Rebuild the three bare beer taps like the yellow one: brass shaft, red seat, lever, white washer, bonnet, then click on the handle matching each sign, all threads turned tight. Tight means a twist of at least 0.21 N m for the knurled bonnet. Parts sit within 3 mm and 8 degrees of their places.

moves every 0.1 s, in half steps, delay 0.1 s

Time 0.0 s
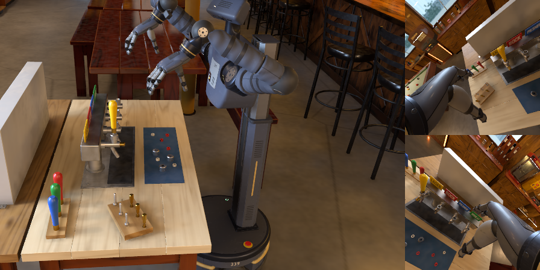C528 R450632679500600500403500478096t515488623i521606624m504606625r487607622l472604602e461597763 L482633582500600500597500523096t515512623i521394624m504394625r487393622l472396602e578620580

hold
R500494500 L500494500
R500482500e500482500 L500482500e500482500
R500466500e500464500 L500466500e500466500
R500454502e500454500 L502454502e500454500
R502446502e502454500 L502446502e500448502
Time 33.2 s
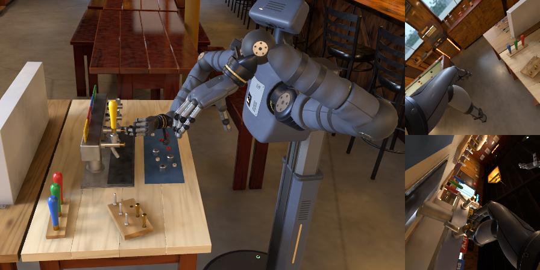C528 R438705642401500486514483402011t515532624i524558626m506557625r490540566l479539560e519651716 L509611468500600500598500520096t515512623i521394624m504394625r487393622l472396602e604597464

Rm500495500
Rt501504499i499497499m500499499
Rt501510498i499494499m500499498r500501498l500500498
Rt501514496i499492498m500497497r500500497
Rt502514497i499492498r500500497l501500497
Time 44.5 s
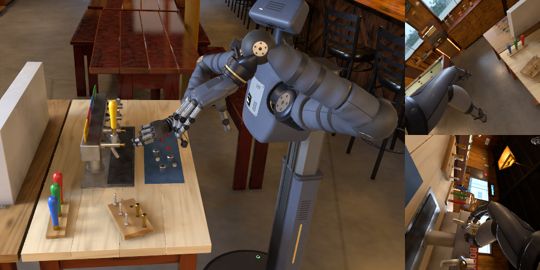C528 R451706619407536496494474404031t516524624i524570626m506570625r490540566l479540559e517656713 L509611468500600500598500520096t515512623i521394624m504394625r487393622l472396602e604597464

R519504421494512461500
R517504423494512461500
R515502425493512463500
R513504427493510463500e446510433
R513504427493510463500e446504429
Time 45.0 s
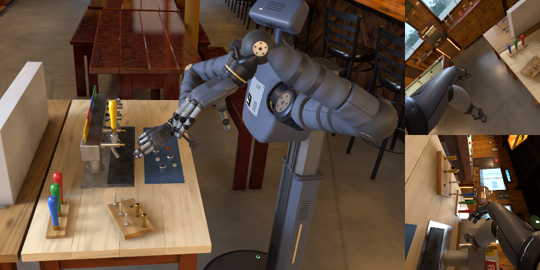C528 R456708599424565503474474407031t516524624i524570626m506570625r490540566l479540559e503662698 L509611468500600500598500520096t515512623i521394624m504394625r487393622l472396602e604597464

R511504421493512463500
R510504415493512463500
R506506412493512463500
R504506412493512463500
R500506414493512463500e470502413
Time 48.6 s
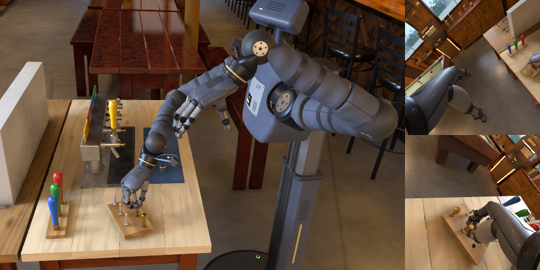C528 R461725544500600500438500421009t515533625i524556626m506559625r490541566l478539559e488670642 L509611468500600500598500520096t515512623i521394624m504394625r487393622l472396602e604597464

Rt502516495i498493497m500494497
R500496502m500493497r500500497l501500497
R500476502t502513496r500500497
R500452502l501500498
R500438504r500500497l500500498
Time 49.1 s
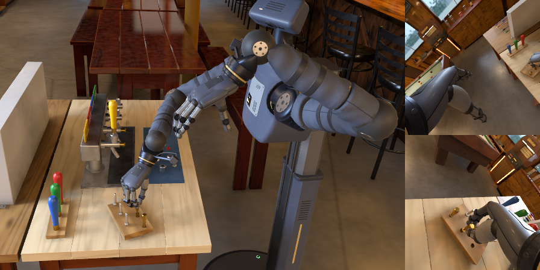C528 R461722544500600500438500422007t515535624i524556625m507559625r490540562l479539556e488670643 L509611468500600500598500520096t515512623i521394624m504394625r487393622l472396602e604597464

R501436512502500502500
R501446536503496512500m499493497r500500497l500500498
R500464564504492524500
R500482588505490531500r500501498l500501498e500488588
R501492602507490535500e507488599
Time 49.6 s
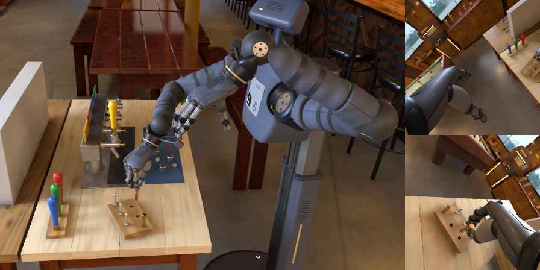C528 R460709553488599502441494419007t515535624i524556625m506559625r491540558l479539553e485665651 L509611468500600500598500520096t515512623i521394624m504394625r487393622l472396602e604597464

R500498606507488537500
R500500604507488535500r499501499l500501499
R500498604507488535500
R500500604507488535500
R498500606507488537500r500501499l500501499e551482603
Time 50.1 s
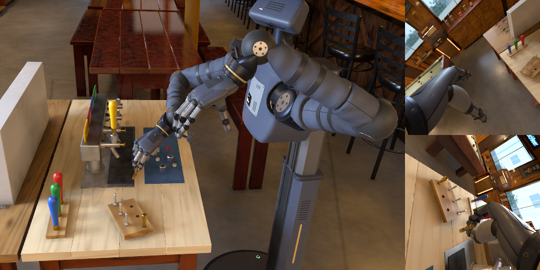C528 R459708581456590504454482413007t515535624i524556625m506559625r490542557l478541552e491663679 L509611468500600500598500520096t515512623i521394624m504394625r487393622l472396602e604597464

R498500606507490537500e557478600
R498500606507490535500
R498500606507490535500
R496500606507488537500
R498500604507488537500
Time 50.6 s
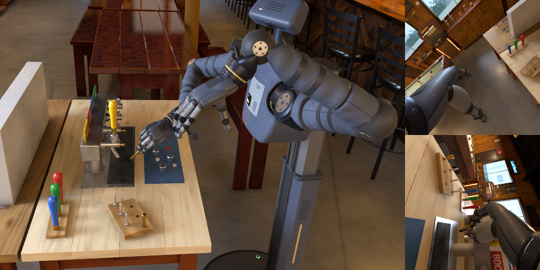C528 R457707610429570503471474408007t515535624i524556625m506559625r490542556l478542551e507657705 L509611468500600500598500520096t515512623i521394624m504394625r487393622l472396602e604597464

R498502606507488537500e577456563
R496502606509490537500
R494502606508490539500
R494502606506488539500
R496500606507488537500
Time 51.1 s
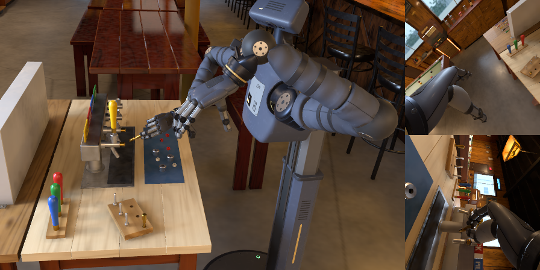C528 R456706638409542499489474404007t515535624i524556625m506558625r490542556l478542551e527646722 L509611468500600500598500520096t515512623i521394624m504394625r487393622l472396602e604597464

R496500604507488537500
R495500602507488537500
R495502598507486537500
R492502588507488535500
R489502571505490531500
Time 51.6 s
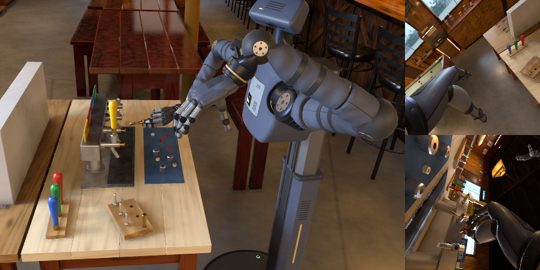C528 R454706665401511489508480402007t515535624i524556625m506558625r490542556l478542551e534639726 L509611468500600500598500520096t515512623i521394624m504394625r487393622l472396602e604597464

R478500546502494518500
R470498525
R475496510
R490498503
R500500500
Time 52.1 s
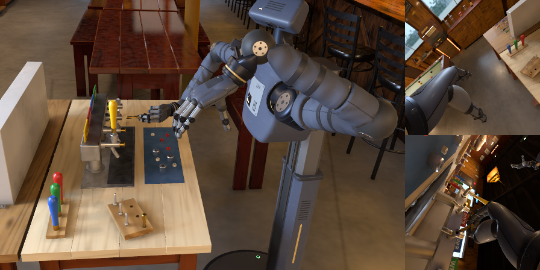C528 R449705674401500486514483403007t515535624i524556625m506558625r490542556l478542551e533641725 L509611468500600500598500520096t515512623i521394624m504394625r487393622l472396602e604597464

hold
hold
hold
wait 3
R488502499500502504500
R476504498
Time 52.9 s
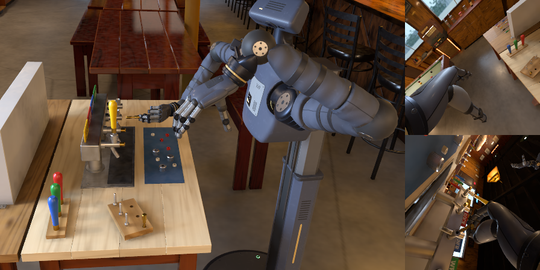C528 R449705674401500486514483402007t515535624i524556625m506558625r490542556l478542551e533641725 L509611468500600500598500520096t515512623i521394624m504394625r487393622l472396602e604597464

R474504498
R480502500500500502500
R484500499
R486498499
R482500498
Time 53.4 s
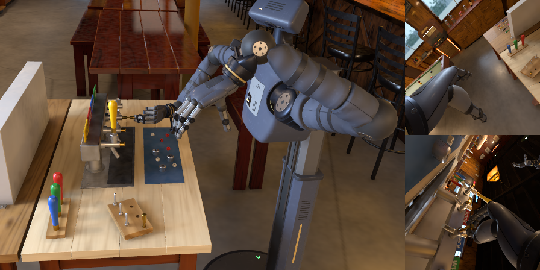C528 R443706674401498487513483402007t515535624i524556625m506558625r490542556l478542551e531645723 L509611468500600500598500520096t515512623i521394624m504394625r487393622l472396602e604597464

R480500496
R486500497
hold
hold
hold
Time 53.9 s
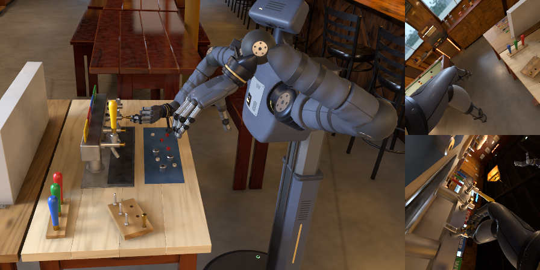C528 R440706674401498487513483402007t515535624i524556625m506558625r490542556l478542551e529646722 L509611468500600500598500520096t515512623i521394624m504394625r487393622l472396602e604597464

R490498499
R480500496
R474500496
R476500496
R486498499
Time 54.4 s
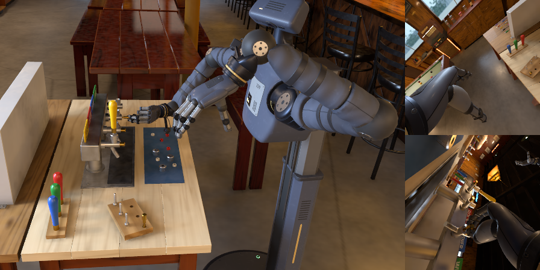C528 R436706673401498487513483402007t515535624i524556625m506558625r490542556l478542551e528648721 L509611468500600500598500520096t515512623i521394624m504394625r487393622l472396602e604597464

R494498501
R494496499
R494496497
R492498495
hold
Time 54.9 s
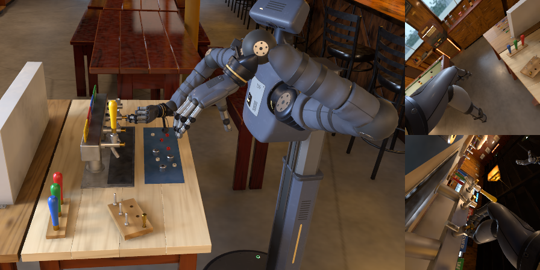C528 R435706673401498487513483402006t515535624i524556625m506558625r490542556l478542551e527648721 L509610468500600500598500520096t515512623i521394624m504394625r487393622l472396602e604597464

R490500497
R490502499
hold
R490500501
R488496501
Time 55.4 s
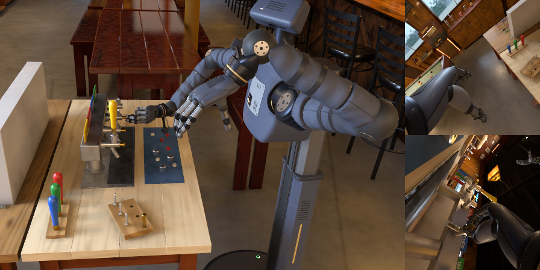C528 R435706673401498487513483402006t515535624i524555625m506558624r490542556l478542551e527649721 L510610468500600500598500520096t515512623i521394624m504394625r487393622l472396602e604597464

R486494499
R486498495t501514495r500501500
R486498495
R488498495
R490498497
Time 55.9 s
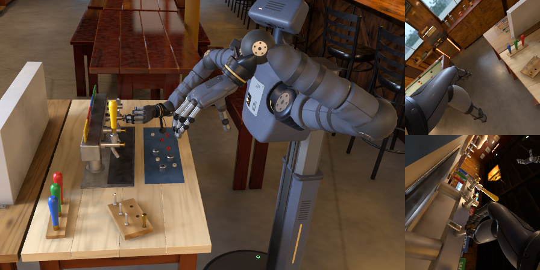C528 R432706673401498487513483402006t516535624i524555625m506558625r490543556l478542551e526650720 L509611468500600500598500520096t515512623i521394624m504394625r487393622l472396602e604597464

R490498497
hold
hold
R498500500
hold
hold
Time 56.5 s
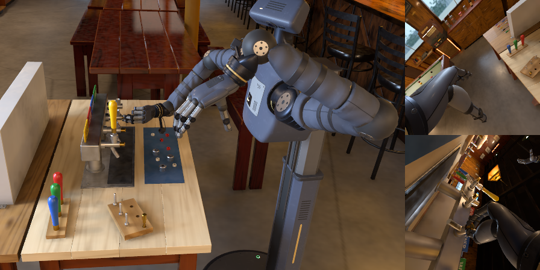C528 R431706673401498487513483402006t516535624i524555625m506558624r490543556l478542551e526650720 L509610468500600500598500520096t515512623i521394624m504394625r487393622l472396602e604597464

hold
R500500500
hold
Rt500515495i499494498m500495498
hold
hold
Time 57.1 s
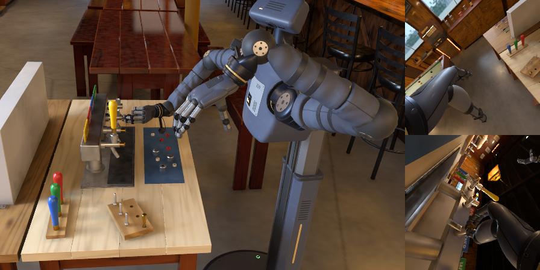C528 R431706673401498487513483402006t516535624i524555625m506558625r490543556l478542551e526650720 L509610468500600500598500520096t515512623i521394624m504394625r487393622l472396602e604597464

hold
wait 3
Rt500508498i499497499m500497499
Rt500501500i500499500m500499500
Rt500499500i500501500m500501500
Rt500498500i500503500m500503500
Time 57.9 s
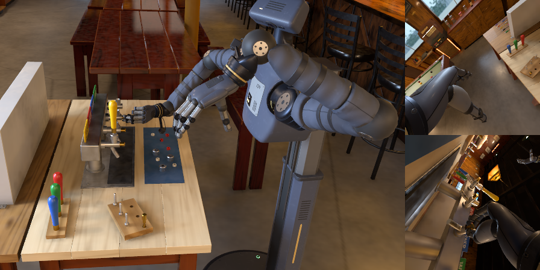C528 R431706673401498487513483402007t516535624i525556625m506558625r490543556l478542551e526650720 L509610468500600500598500520096t515512623i521394624m504394625r487393622l472396602e604597464

Rt500497500i500504500m500504500
Rt500493500i501510500m500508500r500499502l500499501
Rt500490500i501512500m500509500r500498503l501498503
Rt500493500i499510500r500496505l501498506
Ri498505500r500499506l500499504
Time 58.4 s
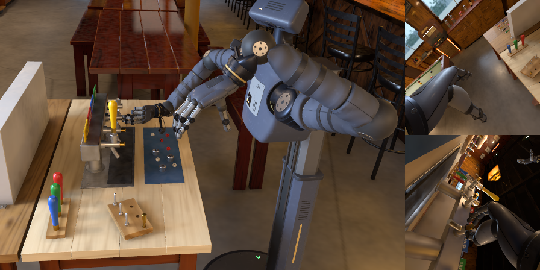C528 R431706673401498487513483402023t516527624i525565625m506566625r490542558l478541552e526650720 L509611468500600500598500520096t515512623i521394624m504394625r487393622l472396602e604597464

Rr500500504
R512500501r500501503l500500502
R532498503r500500502
R549490490498502496500r500500502
R554476463495506486500r500500502l500500502
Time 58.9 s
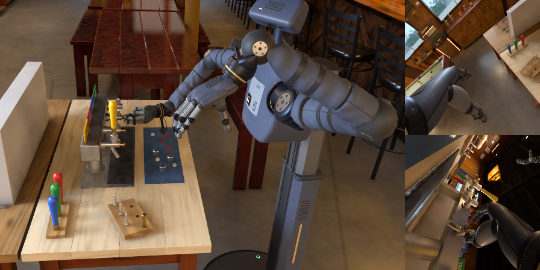C528 R434706673401498487513483402031t515524624i523570625m506570625r490541564l478540557e527649721 L509611468500600500598500520096t515512623i521394624m504394625r487393622l472396602e604597464

R546466432494510477500
R535464407492512475500l501500501
R526474396490512473500l501499501
R523488400490512473500
R521496406490512473500
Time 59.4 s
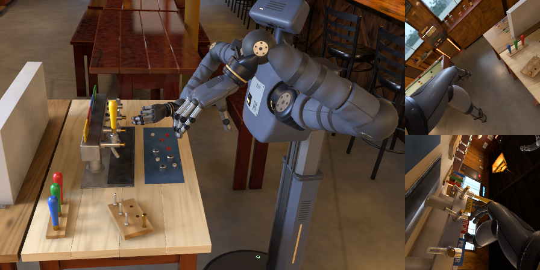C528 R445700655401516496500475403031t515524624i523570625m506570625r490541566l479540559e532642724 L509611468500600500598500520096t515512623i521394624m504394625r487393622l472396602e604597464

R518502411491514469500
R518504411489514467500
R521508406487514465500e457546466
R521512400489516465500e444552455
R522516396489516465500e437560440
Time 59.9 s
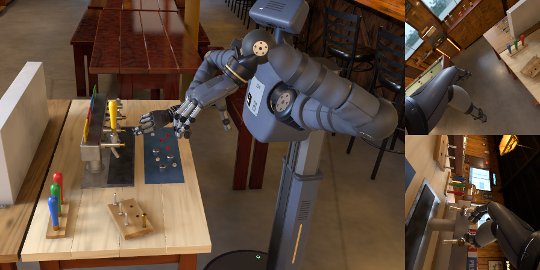C528 R451701630410543504480468407031t515524624i523570625m506570625r490541566l479539560e525652719 L509610468500600500598500520096t515512623i521394624m504394625r487393622l472396602e604597464

R522518394489514465500
R522516394489514465500
R520514393489516463500
R518514395489516463500e441550396
R518512395489514465500e450544393
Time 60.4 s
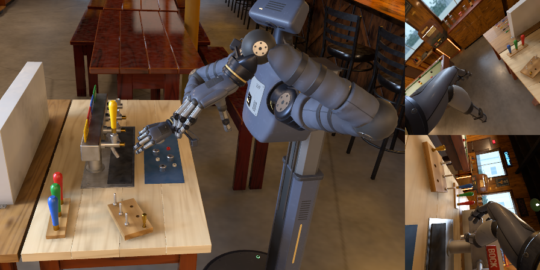C528 R457706602430570510458470415031t515524624i523570625m506570625r490541566l479539560e509669698 L509610468500600500598500520096t515512623i521394624m504394625r487393622l472396602e604597464

R516512393489514467500e458540388
R516510391489514469500e467536382
R514508389489516469500e473530379
R512508389489514467500
R510506388489514467500
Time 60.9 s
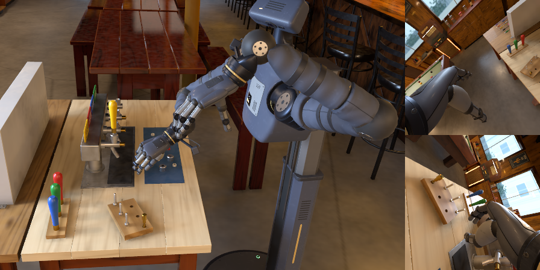C528 R462710573456589510438478424031t515524624i523570625m506570625r490541566l479539560e498679668 L509611468500600500598500520096t515512623i521394624m504394625r487393622l472396602e604597464

R510506388489516467500
R510504388487516467500e503502384
R510504396487514467500e506494396
R506506408487514467500e506490410
R505512426490512473500e498480430
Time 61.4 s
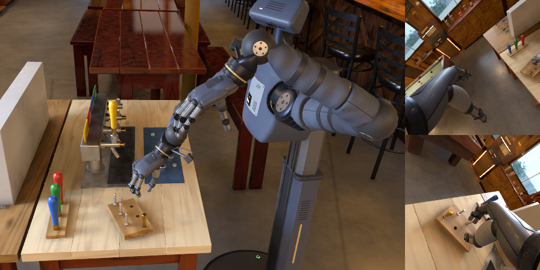C528 R466712544487599505424493436031t515524624i523570625m506570625r490541566l479539560e497681637 L509611468500600500598500520096t515512623i521394624m504394625r487393622l472396602e604597464

R505518446495508486500e492476455
R503518468e492480477
R501510488498500500500e495492493
R500502498
hold
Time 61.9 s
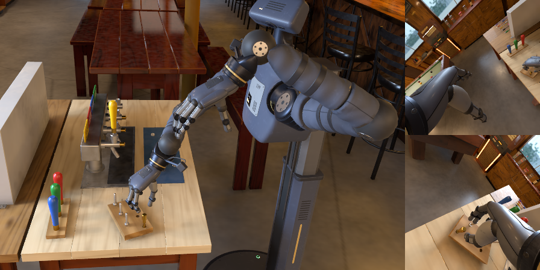C528 R468716531500600501420500441031t515524624i523570625m506570625r490541566l479539560e496676625 L509611468500600500598500520096t515512623i521394624m504394625r487393622l472396602e604597464

hold
hold
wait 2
R500518500t500503500i500497500m500497500e496494504
R500538500i500498500m500499500e493492505
R500544500t500508498i500496499m500497499r500500498l500501498e491490505
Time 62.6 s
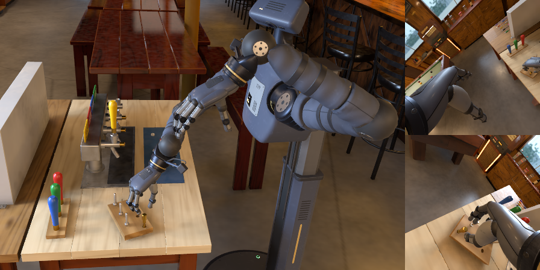C528 R468719531500600500420500440029t516525624i523569625m506569625r490541566l479539560e496676626 L509610468500600500598500520096t515512623i521394624m504394625r487393622l472396602e604597464

R500538500t500502500i500499500m500499500r500499500l500500499e490488503
R500522502t500506499i500497500m500497500r500500499l500500499e492492503
Rt500499500i500501500m500501500r500500501l500500501
R500498500t499498500i501500500m500500501
Rt499496501i500501500
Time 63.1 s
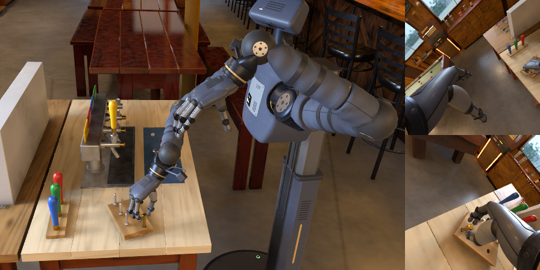C528 R468725531500600500420500441021t516530623i523566625m506567625r490540565l479539559e494674626 L509611468500600500598500520096t515512623i521394624m504394625r487393622l472396602e604597464

hold
R500500500
Rt500505500i500496500m500494499
Rt500506500
Ri500496500m500495500
Rt500505500i500496500m500496500
Rt500504500i500496500m500496500
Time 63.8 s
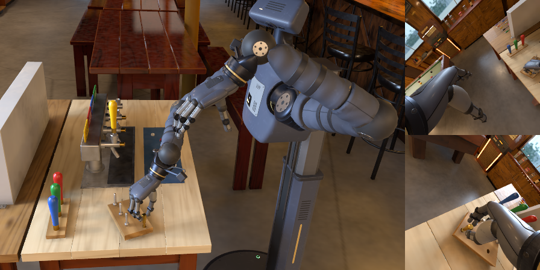C528 R468725531500600500420500441015t515532624i524563625m506561625r490541566l479539559e494674626 L509611468500600500598500520096t515512623i521394624m504394625r487393622l472396602e604597464

Rt500505500i500496500m500495500
Rt500500499i500495500m500495500
Rt500503499i500499500m500499500
Rt501509497i499497499m500498498r500500498l500500499
Rt502516495i499496498m500497497r500500497l501500497
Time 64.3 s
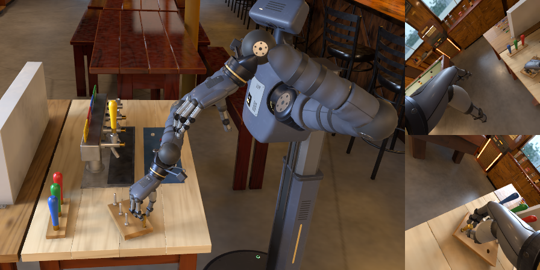C528 R468725531500600500420500440010t515533625i524559626m506557626r490541566l479539559e494674626 L509611468500600500598500520096t515512623i521394624m504394625r487393622l472396602e604597464

R500488500t502515495i499494498m500495497e494490501
R500464500i499492497m500494497r500500497e484476503
R500444502t501512496r500500497l501500498e480472504
R499436506l500500498e481474506
R500440524502498504500r500500497l500500498e480480522
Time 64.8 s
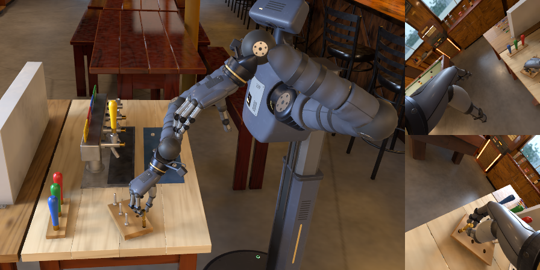C528 R468719531500600500420500441007t515537624i524560625m506557625r490540562l479539556e492671627 L509611468500600500598500520096t515512623i521394624m504394625r487393622l472396602e604597464

R497454552505494514500l500500498e477484550
R494474582506490521500r500500497l500501498e479492576
R493486600508488525500e483494595
R492496610510488527500e490494604
R492498610510486527500m500495498r499501498l500501498e496490606
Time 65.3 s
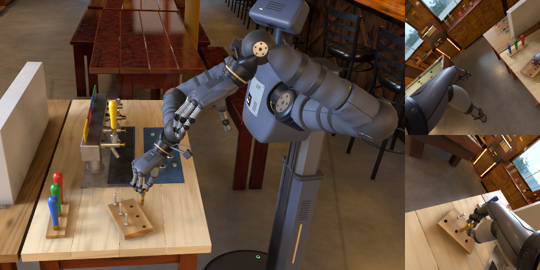C528 R466708546486599504424492435007t515537624i524560625m506557624r491540558l479540553e486667642 L509611468500600500598500520096t515512623i521394624m504394625r487393622l472396602e604597464

R494500608510486527500e504488607
R494500610510488527500e510486607
R494500610510488527500r500502499l500501499e518482608
R492498610509488529500e526480609
R492498610509488529500e536476610
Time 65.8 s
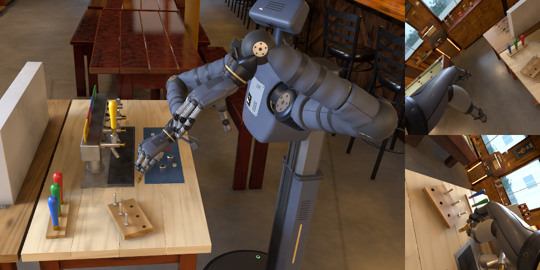C528 R463708576460591508436479426007t515537624i524560625m506557625r490541556l478541551e488664671 L509611468500600500598500520096t515512623i521394624m504394625r487393622l472396602e604597464

R494500610512488527500e544474609
R494500610510488527500e554468607
R492500612510488527500e564464606
R492500612510486527500e573460599
R492500610509486529500e580458592
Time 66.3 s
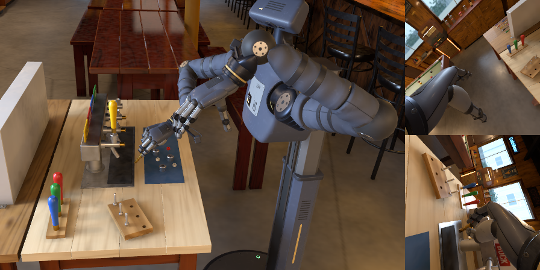C528 R460707605437577510452471417007t515537624i524560625m506557625r490543556l478542551e501656700 L509611468500600500598500520096t515512623i521394624m504394625r487393622l472396602e604597464

R492500610509488529500e583456580
R490500612509488529500e582454568
R490502612509488529500e577448559
R490502612509488529500
R490500610509488529500
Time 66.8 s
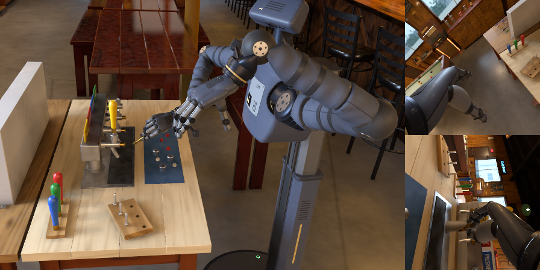C528 R457706635418557507470469410007t515537624i524560625m506557625r490543556l478542551e522644720 L509611468500600500598500520096t515512623i521394624m504394625r487393622l472396602e604597464

R490500610509486529500
R490500612509486529500
R490500612509486529500
R490502610510486527500
R490500610508488527500
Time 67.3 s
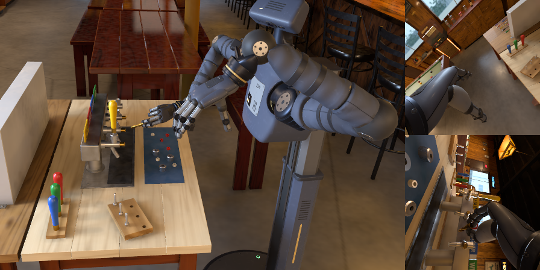C528 R454706665406534501489471405007t515537624i524560625m506557625r490543556l478542551e535634727 L509611468500600500598500520096t515512623i521394624m504394625r487393622l472396602e604597464

R490500610507488529500
R490500610509486529500
R488502605509486529500
R485502597509488529500
R477502572508492523500
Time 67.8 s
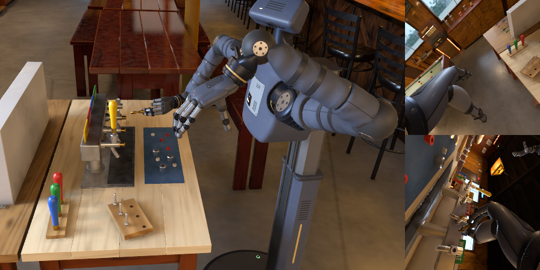C528 R451705694401509490508479403007t515537624i524560625m506557625r490543556l478542551e536635727 L509610468500600500598500520096t515512623i521394624m504394625r487393622l472396602e604597464

R466500543
R468498519
hold
R496498500
hold
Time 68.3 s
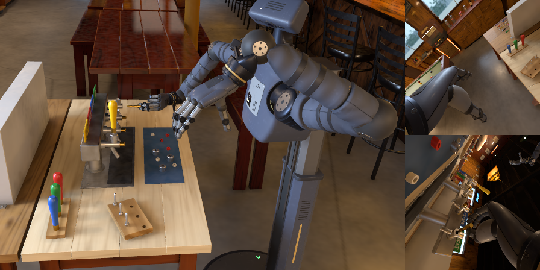C528 R445705704401500486514483402007t515537624i524560625m506557625r490543556l478542551e531641724 L509611468500600500598500520096t515512623i521394624m504394625r487393622l472396602e604597464

hold
Ri498491497
hold
hold
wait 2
R488502501500498504500
